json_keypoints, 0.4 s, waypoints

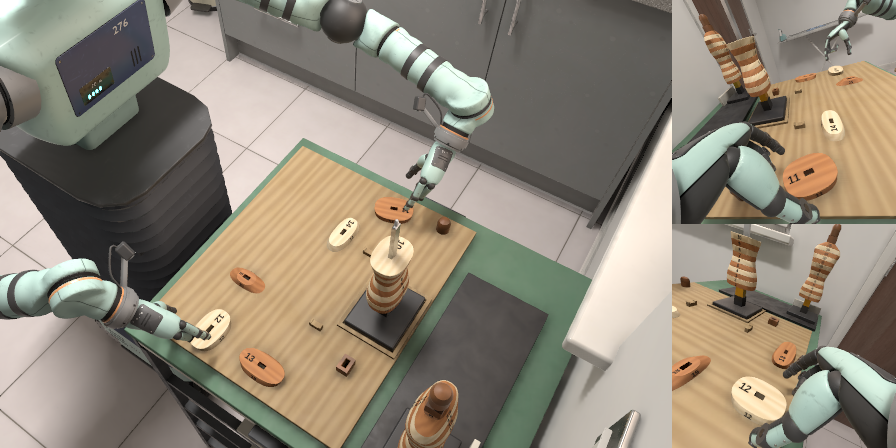R 402 -222 67, 2 45 -89, 100 -5 0, 45, tips 13 0 104, 13 79 105, 6 36 63. L 572 230 67, -41 -20 -89, -44 90 0, 46, tips 13 1 105, 12 -79 106, 6 -36 62. Base. Camera 856 -448 983, -32 48 -82, 83 55 -1
{"right": {"points": [399.7, -276.6, 174.1, 369.7, -220.7, 67.1, 434.7, -223.7, 67.2], "thumb": [12.9, -0.2, 104.3], "index": [12.9, 78.8, 105.5], "middle": [5.5, 36.1, 62.5]}, "left": {"points": [620.6, 253.8, 174.4, 557.3, 259.5, 67.5, 586.3, 200.3, 67.5], "thumb": [13.1, 0.9, 104.6], "index": [12.4, -78.7, 105.6], "middle": [5.5, -36.4, 61.9]}, "base": [0.0, 0.0, 0.000]}

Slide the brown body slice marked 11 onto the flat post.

{"right": {"points": [399.8, -276.7, 174.0, 369.5, -220.7, 67.1, 435.2, -223.8, 67.1], "thumb": [13.0, 0.0, 104.2], "index": [13.0, 78.2, 105.3], "middle": [5.5, 36.6, 62.0]}, "left": {"points": [607.6, 228.7, 132.0, 544.2, 234.4, 25.0, 573.2, 175.4, 24.9], "index": [12.4, -78.8, 105.6], "middle": [5.5, -36.6, 61.7]}, "base": [0.0, -0.1, 0.000]}
